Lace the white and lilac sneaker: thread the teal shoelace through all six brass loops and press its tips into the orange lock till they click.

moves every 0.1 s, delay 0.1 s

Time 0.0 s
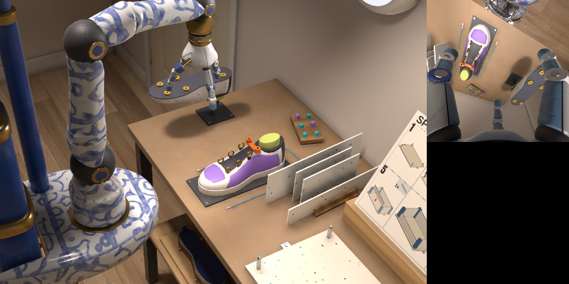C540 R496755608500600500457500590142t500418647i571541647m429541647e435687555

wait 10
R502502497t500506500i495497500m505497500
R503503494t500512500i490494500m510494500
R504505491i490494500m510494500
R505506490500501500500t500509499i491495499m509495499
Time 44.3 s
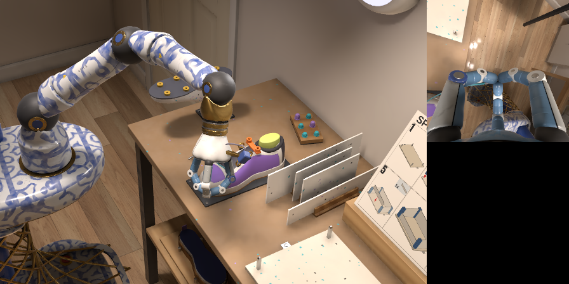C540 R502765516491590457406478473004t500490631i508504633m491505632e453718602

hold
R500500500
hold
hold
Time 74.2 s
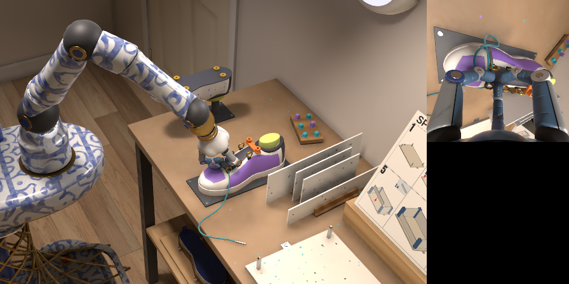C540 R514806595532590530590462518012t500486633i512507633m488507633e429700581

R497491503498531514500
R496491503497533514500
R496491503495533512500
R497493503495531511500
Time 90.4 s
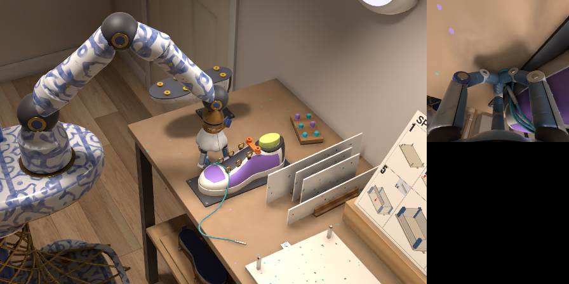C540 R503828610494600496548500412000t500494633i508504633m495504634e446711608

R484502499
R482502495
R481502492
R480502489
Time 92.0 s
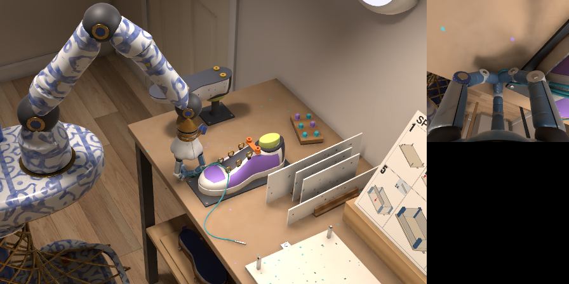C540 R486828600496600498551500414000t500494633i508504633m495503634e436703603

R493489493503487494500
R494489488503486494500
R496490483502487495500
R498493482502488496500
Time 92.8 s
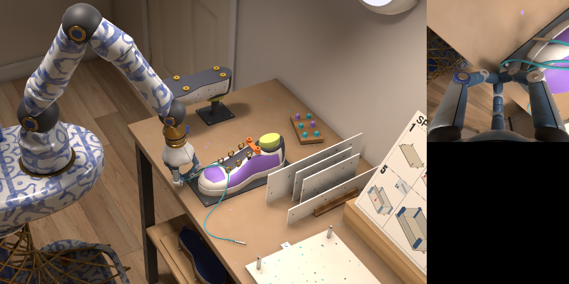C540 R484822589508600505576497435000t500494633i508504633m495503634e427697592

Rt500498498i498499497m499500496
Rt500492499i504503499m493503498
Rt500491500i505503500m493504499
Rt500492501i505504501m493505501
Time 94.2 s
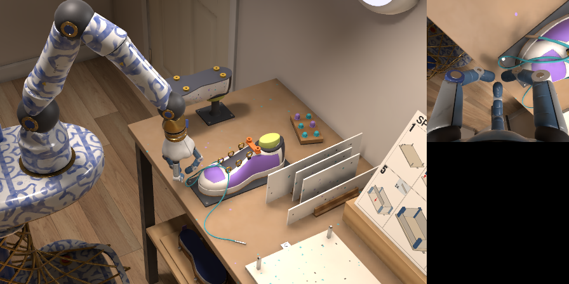C540 R485815589510599503576494435014t500486633i513508633m487507632e422695593

R515482514491507493500
R522490518487511489500
R526496521485513485500
R527499522486513483500
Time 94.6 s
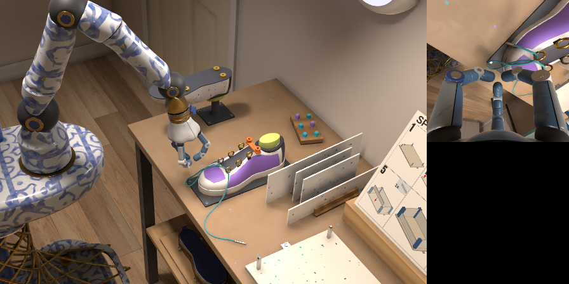C540 R492808595522597488566476429013t500486633i513508633m487507632e418692601

R527500522486512483500e510507538
R523500519488510484500e510509538
R519500515491508487500
R511500508495505492500
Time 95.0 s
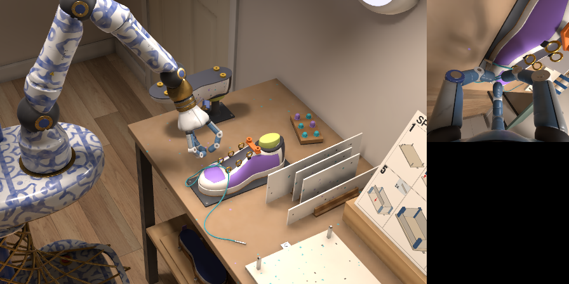C540 R502808603539586467546451426014t500486633i513508633m487507632e421695615

R504500503497502496500
hold
hold
hold
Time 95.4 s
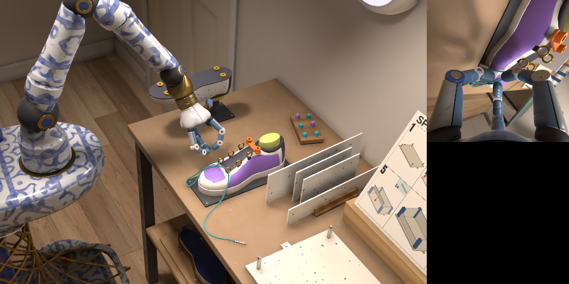C540 R504808604542583463541446427014t500486633i513508633m487507632e422697621

hold
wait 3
R503504496502500497500
R504508493503501495500
R505511491504501494500
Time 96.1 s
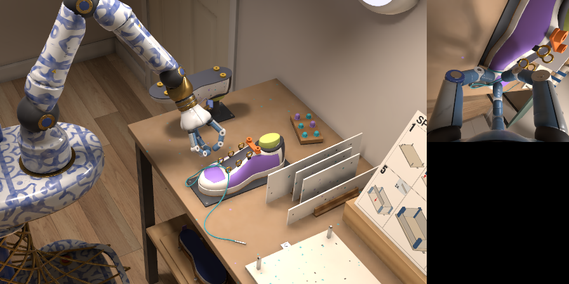C540 R505809603544582464539446425014t500486633i513508633m487507632e422697622

R505511492504501494500
R505510493503501495500
R505508495
R504506496
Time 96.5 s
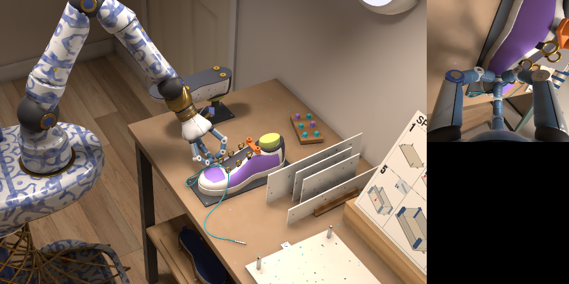C540 R507814600550580467534447422014t500486633i513508633m487507632e424700627

R503504497
R502502499
hold
Ri499500500m499501502
Rt500503500i497498500m501500502
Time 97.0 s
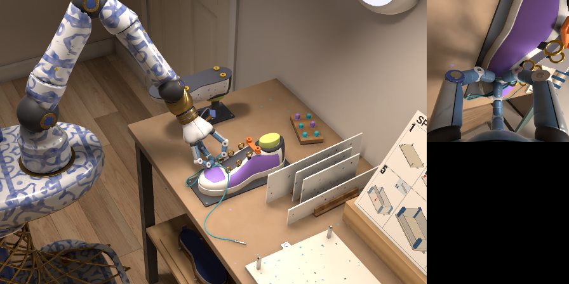C540 R508815600550580467534447422013t500486633i513508633m488506631e426701629

Rt500505500i496497500m503499502
Ri496497500
Rt500505500i496497500m503499502
Rt500505500i496498500m503498501
Rt500505500i496498500m503498501
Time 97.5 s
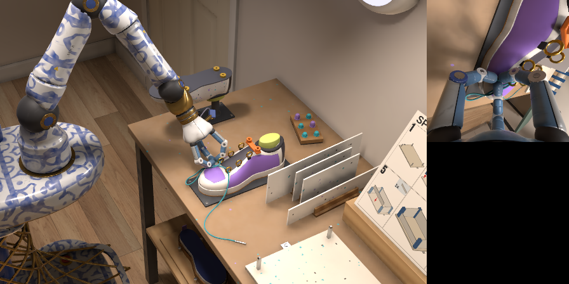C540 R508815600550580467534447422004t500490632i509505633m491505631e426701629

Rt500505500i496498500m503498501
Rt500505500i495497500m503497501
Rt500505499m500499500
Rt500501499i494496499
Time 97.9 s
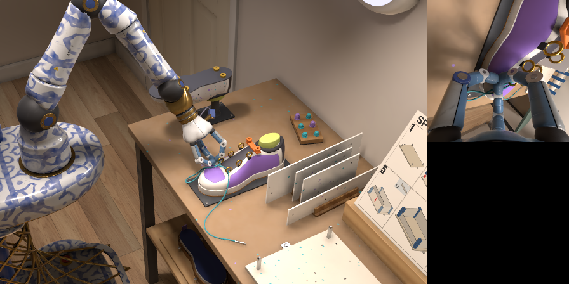C540 R508815600550580467534447422000t500494634i507504634m493505633e426701629

Rt500505496i494496495m505496496
Rt500508494i490494491m510493492
Rt500511492i487492488m514492489
Rm513492490
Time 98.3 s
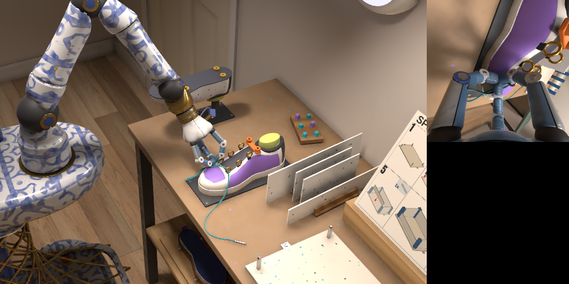C540 R508815600550580467534447422000t500494633i506504634m492505633e426701629

hold
hold
hold
R501500498504499502500
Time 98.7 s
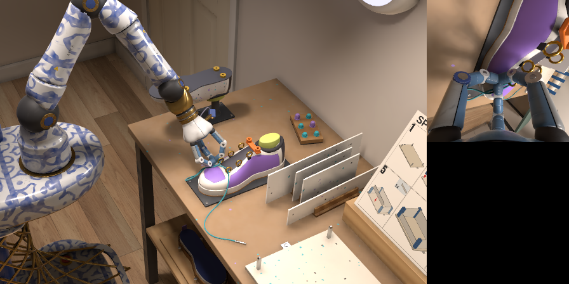C540 R508815600550580467534447422000t500494633i506504633m492505633e426701629

R499496498509498504500
R498491498512498506500
R496487501513498507500
R496487502513497507500
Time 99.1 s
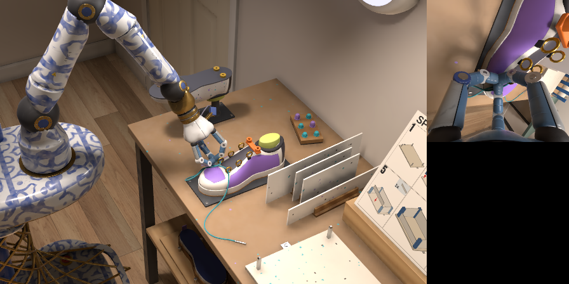C540 R507813600545587478538459417000t500494633i506504634m492505633e426697616

R497489502511497506500
R498494501507498504500
hold
Rt500509494i489493491m511493492
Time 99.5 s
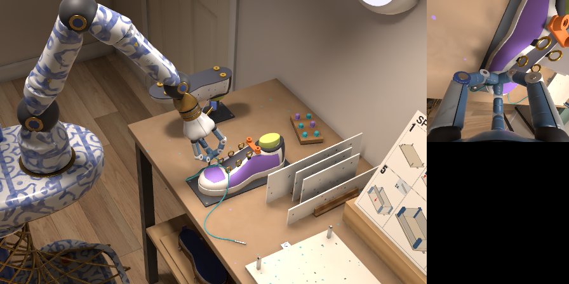C540 R506809601539591490543472414000t500494633i506504634m492505633e423695601

Rt500506496i492495494m508495495
Ri493496495m507495496
Rt500505496m507495495
hold
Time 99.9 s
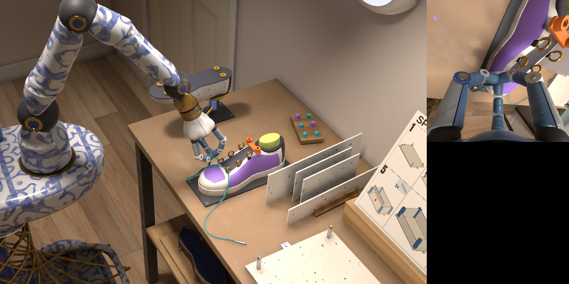C540 R506809601539592490543473414000t500494633i506504634m492505634e423695600

hold
hold
hold
hold
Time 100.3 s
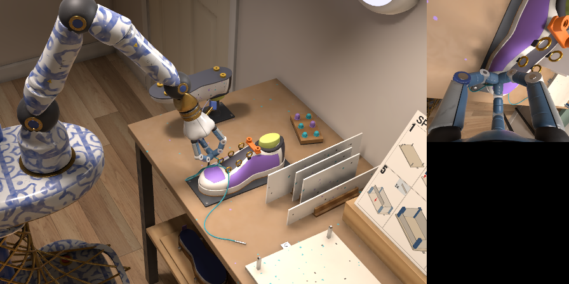C540 R506809601539592490543473414000t500494633i506504634m492505634e423695600

hold
hold
hold
hold
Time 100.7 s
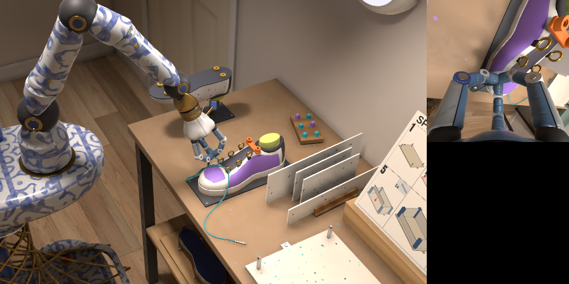C540 R506809601539592490543473414000t500494633i506504634m492505634e423695600

hold
hold
hold
hold
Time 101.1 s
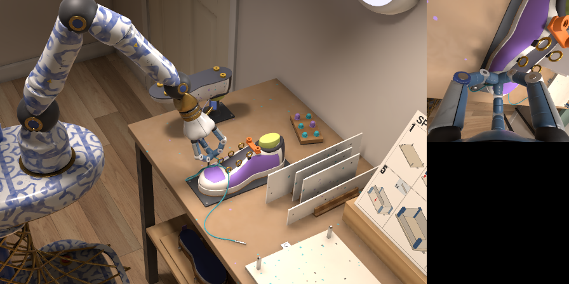C540 R506809601539592490543473414000t500494633i506504634m492505634e423695600

hold
hold
hold
hold
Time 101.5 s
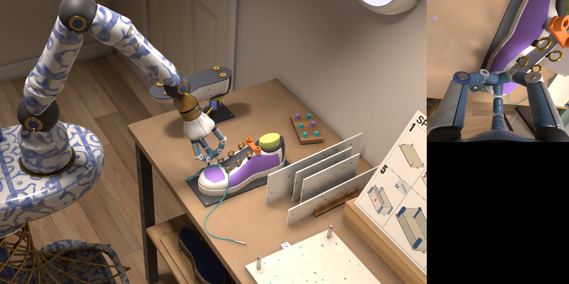C540 R506809601539592490543473414000t500494633i506504634m492505634e423695600

hold
hold
hold
hold
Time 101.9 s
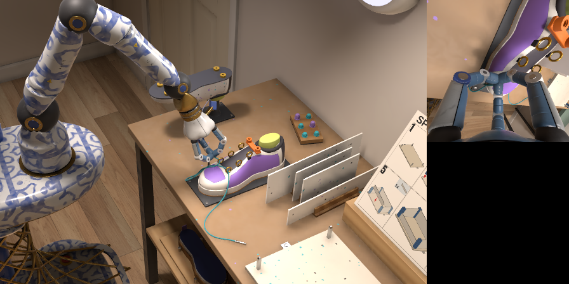C540 R506809601539592490543473414000t500494633i506504634m492505634e423695600

hold
hold
hold
hold
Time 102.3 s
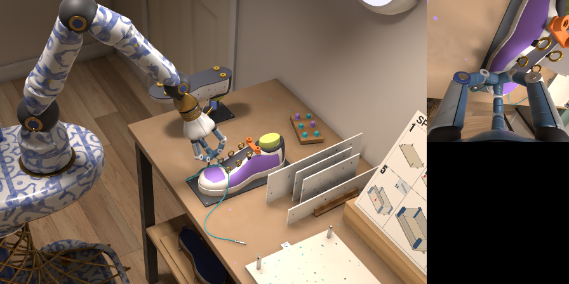C540 R506809601539592490543473414000t500494633i506504634m492505634e423695600

hold
hold
hold
hold
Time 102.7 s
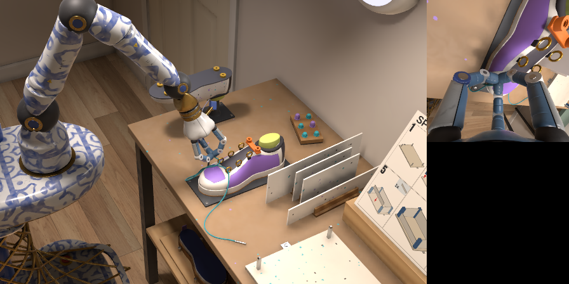C540 R506809601539592490543473414000t500494633i506504634m492505634e423695600

hold
hold
hold
hold
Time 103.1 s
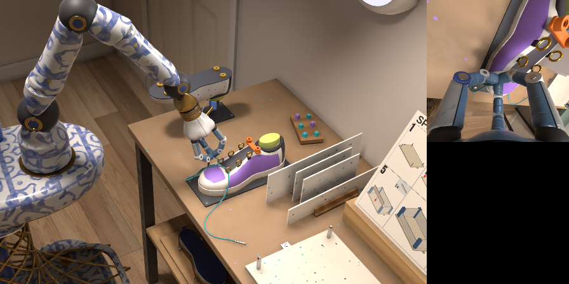C540 R506809601539592490543473414000t500494633i506504634m492505634e423695600

hold
hold
hold
hold
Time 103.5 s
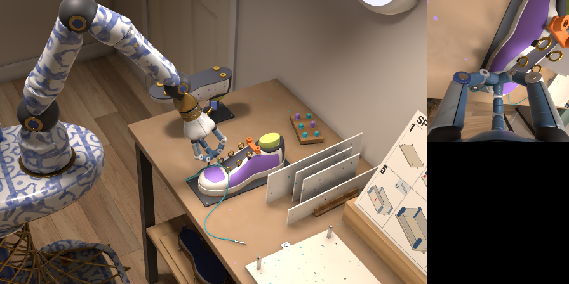C540 R506809601539592490543473414000t500494633i506504634m492505634e423695600

hold
hold
hold
hold
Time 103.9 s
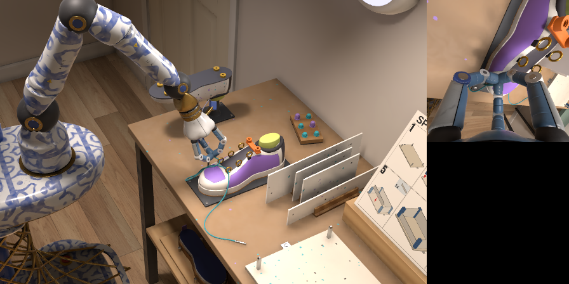C540 R506809601539592490543473414000t500494633i506504634m492505634e423695600

hold
hold
hold
hold
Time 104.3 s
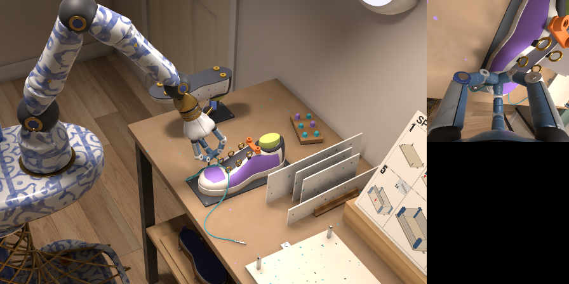C540 R506809601539592490543473414000t500494633i506504634m492505634e423695600

hold
hold
hold
hold
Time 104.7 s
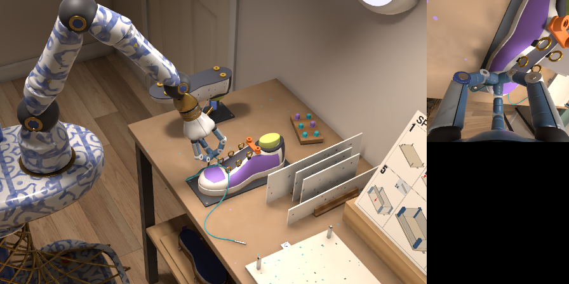C540 R506809601539592490543473414000t500494633i506504634m492505634e423695600

hold
hold
hold
hold
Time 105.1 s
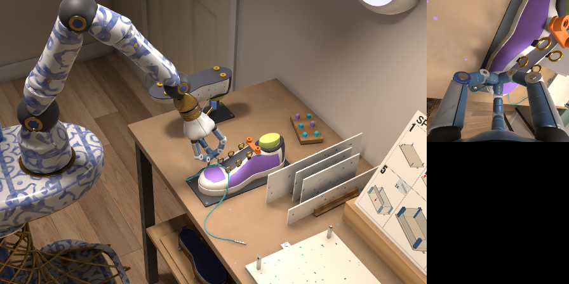C540 R506809601539592490543473414000t500494633i506504634m492505634e423695600

hold
hold
hold
hold
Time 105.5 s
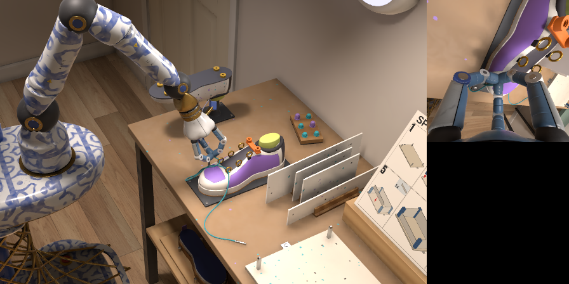C540 R506809601539592490543473414000t500494633i506504634m492505634e423695600

hold
hold
hold
hold
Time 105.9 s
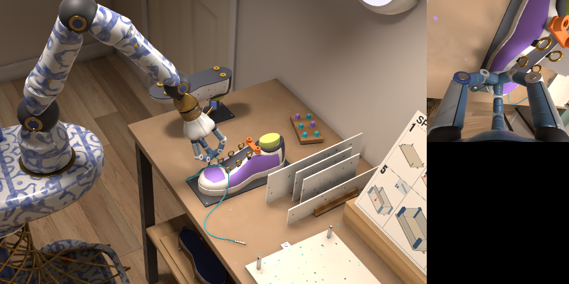C540 R506809601539592490543473414000t500494633i506504634m492505634e423695600

hold
hold
hold
R498495501503499506500
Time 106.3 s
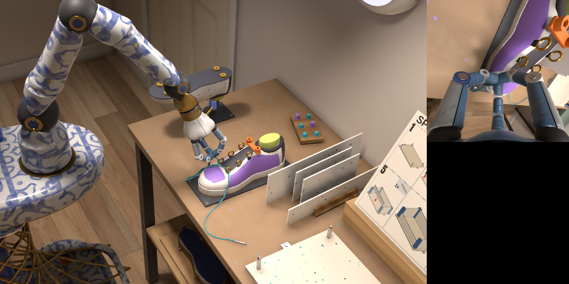C540 R506809601539592490543473414000t500494633i506504634m492505634e423695600

R495489503507498512500
R493484505511497518500t500506496i493495494
R490482509513496521500t500507495i491495492m509494493
R487479514514496522500t500508494i490494491m510494492
